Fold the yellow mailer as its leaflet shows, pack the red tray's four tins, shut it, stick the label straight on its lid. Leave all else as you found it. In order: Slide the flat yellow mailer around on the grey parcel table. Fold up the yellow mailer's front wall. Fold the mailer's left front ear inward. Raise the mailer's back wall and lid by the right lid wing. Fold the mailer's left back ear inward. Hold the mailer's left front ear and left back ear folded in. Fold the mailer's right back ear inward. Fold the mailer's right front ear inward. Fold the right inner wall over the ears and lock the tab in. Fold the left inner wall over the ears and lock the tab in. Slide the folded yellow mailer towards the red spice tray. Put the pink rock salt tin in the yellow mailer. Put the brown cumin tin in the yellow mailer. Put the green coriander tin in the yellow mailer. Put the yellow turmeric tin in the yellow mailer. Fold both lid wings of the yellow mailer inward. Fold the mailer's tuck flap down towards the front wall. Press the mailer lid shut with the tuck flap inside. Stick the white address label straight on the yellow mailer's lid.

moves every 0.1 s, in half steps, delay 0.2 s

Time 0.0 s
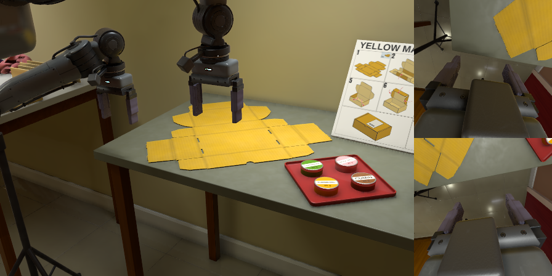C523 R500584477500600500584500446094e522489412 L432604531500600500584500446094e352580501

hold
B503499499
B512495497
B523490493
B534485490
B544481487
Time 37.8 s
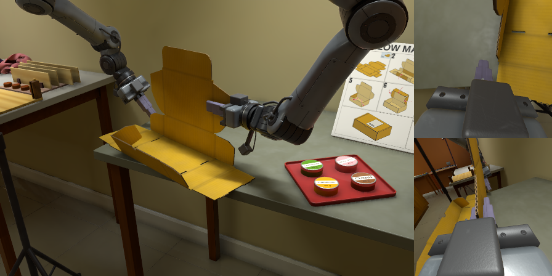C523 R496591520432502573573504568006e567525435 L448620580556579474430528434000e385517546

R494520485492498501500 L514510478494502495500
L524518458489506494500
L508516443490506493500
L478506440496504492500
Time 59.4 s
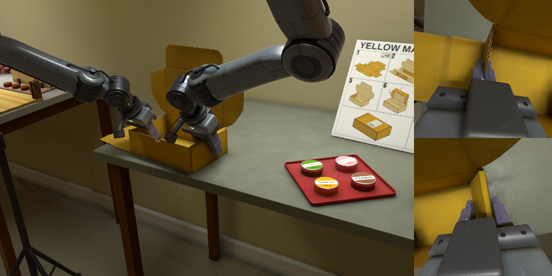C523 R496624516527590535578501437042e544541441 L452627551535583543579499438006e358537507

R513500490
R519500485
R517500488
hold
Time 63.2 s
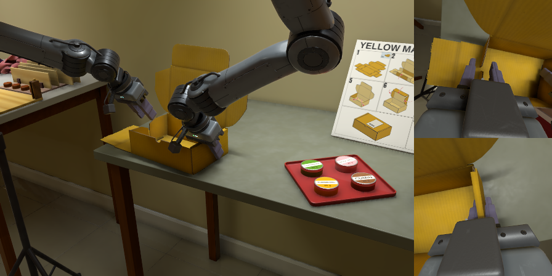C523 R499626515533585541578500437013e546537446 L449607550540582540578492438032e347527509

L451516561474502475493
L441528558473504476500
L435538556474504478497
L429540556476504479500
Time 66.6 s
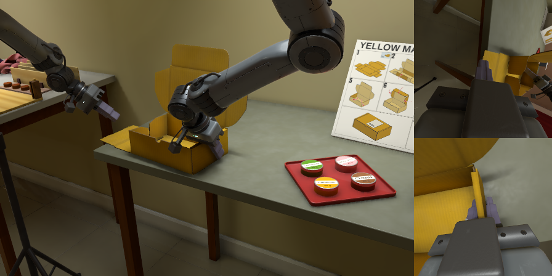C523 R499626515533585542579501438018e547537446 L418621580574567501560435452000e352520526

hold
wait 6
R503520500
R501514498
R501506498
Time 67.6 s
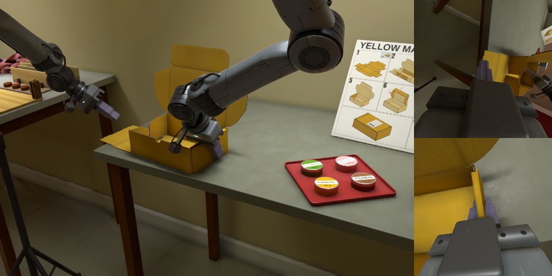C523 R499626515533585542579500438014e547537446 L418621580574567501560435452000e352520526

R501500498506502492512
R501500498
R501502498506500492500
hold
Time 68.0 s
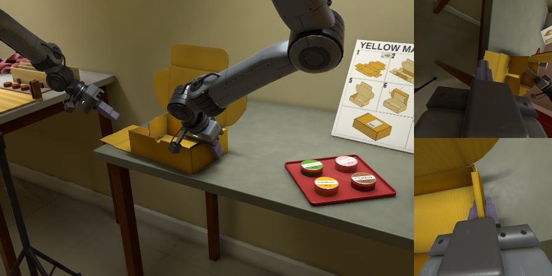C523 R499626515533584542578500438014e547537446 L417621581574567501560435452000e352520526

hold
R501508498
hold
hold
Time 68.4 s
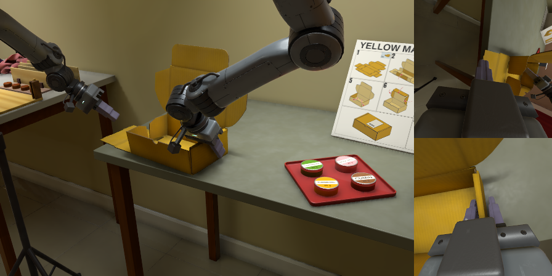C523 R499625515535583543578500438026e547536448 L417621581574567501560435452000e352520526

hold
hold
hold
R502510497502500497494
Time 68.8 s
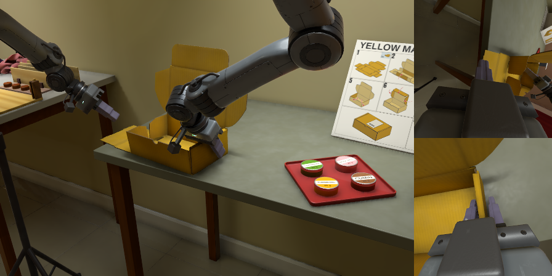C523 R499625515535583543578500438026e547536448 L417621581574567501560435452000e352520526

R505508496502500497483
hold
hold
hold
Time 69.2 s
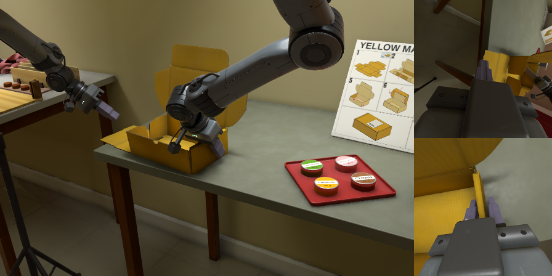C523 R499625515535583544578500438026e547536448 L417621581574567501560435452000e352520526

hold
hold
R505510496501500496495
hold
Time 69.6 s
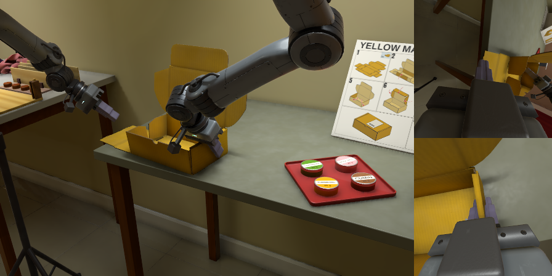C523 R499625515535583543578500438013e547536448 L417621581574567501560435452000e352520526

hold
R506518495e498494516
R506526495e496496515
R509534495e491502508
R510540493
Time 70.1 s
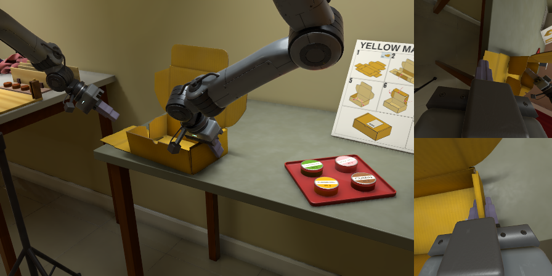C523 R500625515535583543578500437012e547536449 L417621581574567501560435452000e352520526

R510542493
R510542493501498496507
hold
hold
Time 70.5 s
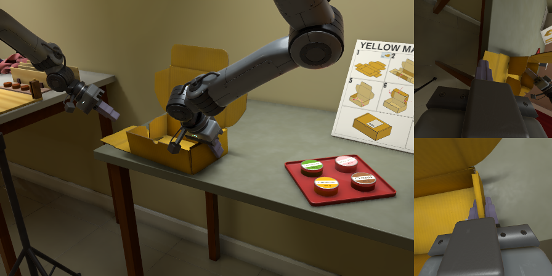C523 R500625515535583543578500437012e547536448 L418621581574567501560435452000e352520526

hold
hold
hold
hold
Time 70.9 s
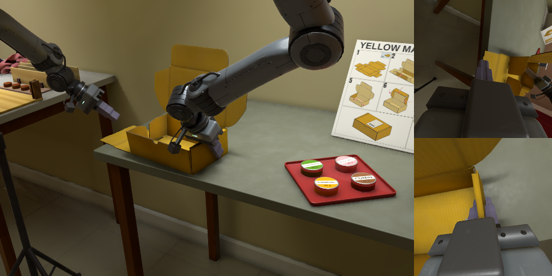C523 R499625515535584543578500437013e547536448 L418621581574567501560435452000e352520526

hold
hold
hold
R512538494504498495500
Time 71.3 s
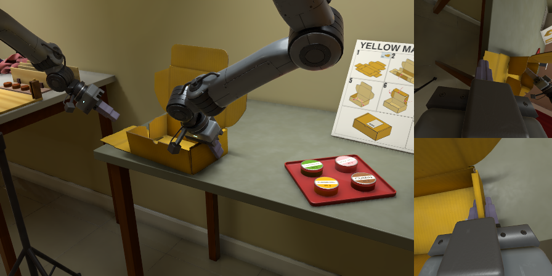C523 R499626515534584543578500437013e547536448 L418621581574567501560435452000e352520526

hold
hold
hold
hold
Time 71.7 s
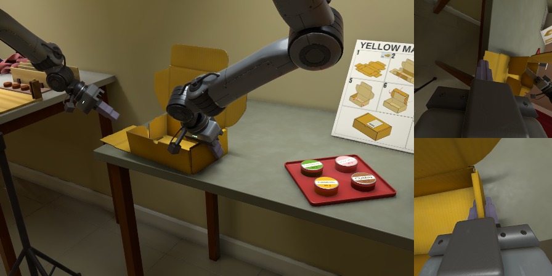C523 R499626515534584543578500437013e547536448 L418621581574567501560435452000e352520526

hold
hold
R512536494504498495508
hold
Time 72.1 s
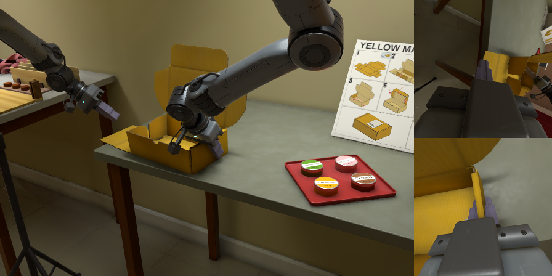C523 R499626515534584543578500437013e547536448 L417621581574567501560435452000e352520526

hold
hold
hold
hold
R512534494
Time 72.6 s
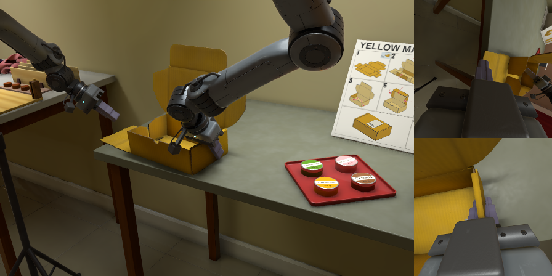C523 R499626514534584542578500437013e547536447 L418621581574567501560435452000e352520526

hold
hold
R512534494503498492510
R512534494503498492507
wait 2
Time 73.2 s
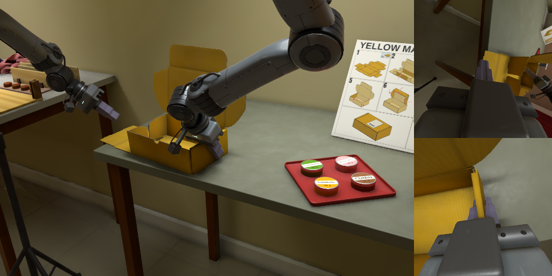C523 R499626514534584542578500437013e547536447 L417621581574567501560435452000e352520526

R512532494506500492500
hold
hold
hold
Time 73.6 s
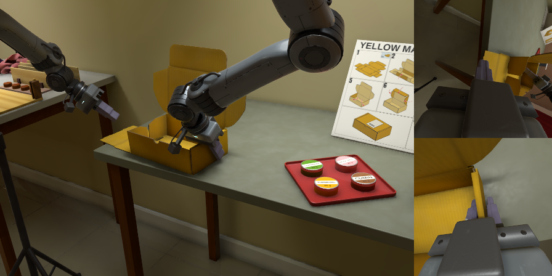C523 R499626514533585542578500438020e547537446 L417621581574567501560435452000e352520526

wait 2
R511522496
R510512497
R506502499
R503494502
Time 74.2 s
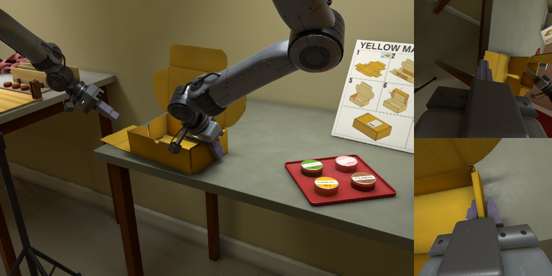C523 R499626514533585541578500438020e547537446 L417621581574567501560435452000e352520526

R500496503
hold
hold
hold
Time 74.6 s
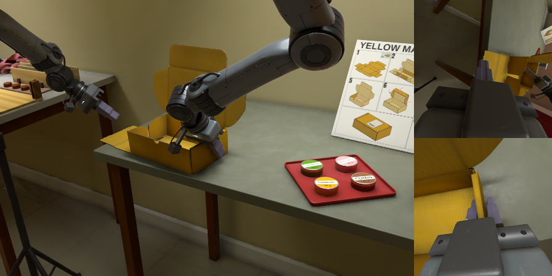C523 R500625514535583543578499437020e547536448 L417621580574567501560435452000e352520526

R499510502
R499516502
R500516500500500500489
hold
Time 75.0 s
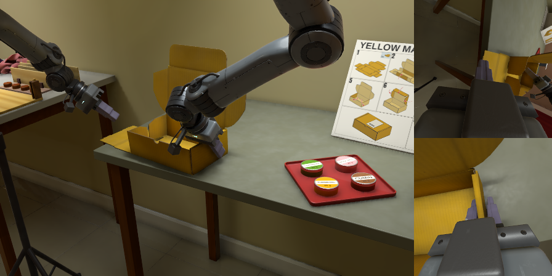C523 R500625515536582544578499438020e547535449 L417621580574567501560435452000e352520526

hold
hold
hold
hold
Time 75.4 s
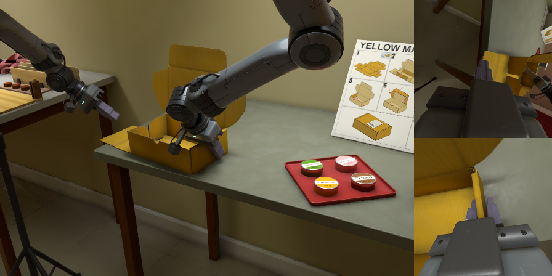C523 R499626515534583543578500438020e547536448 L418621580574567501560435452000e352520526

hold
R503512500504500495496
R503512500505500496504
R504512501509500502500
R504512501512500507500
R506512499514500508500 L501502498500502500500
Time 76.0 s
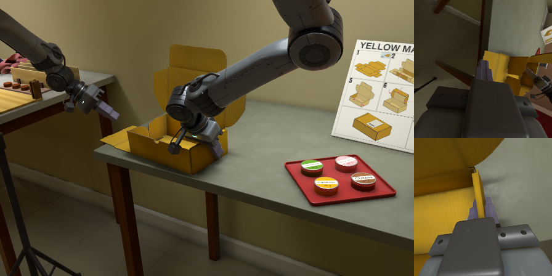C523 R499626515534583543578500438013e547536448 L417621581574567501560435452000e352520526

R506512499515502509500 L504502498
R506512499515502509500
R506512499514500508500e511484516 L504500495
R503512500509500505500e504488518 L519502482498500499500
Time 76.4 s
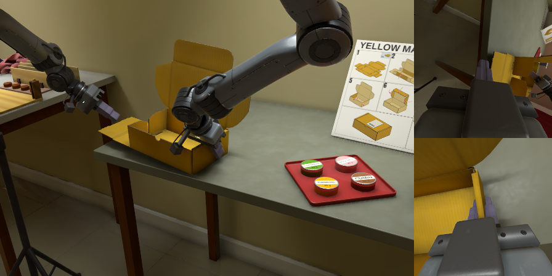C523 R500626514527583549578511438013e551534447 L418621580574567501559435452000e352520527

Re496496515 L540506468497502498510
L548506461495502496508
L542498464495502496522
L527492475492502497500
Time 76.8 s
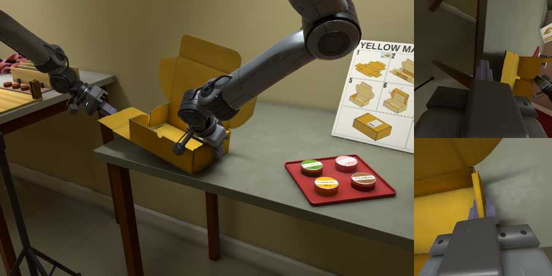C523 R500626514523582552577518439013e554532448 L423622576575567499558434452000e352521525

R502512501504502495500 L518484483492502494529
R502512501500500490500 L514480488492502494500
R500512503497500485500 L513480487489504494536
R500512503493500482500 L517480488489506491500
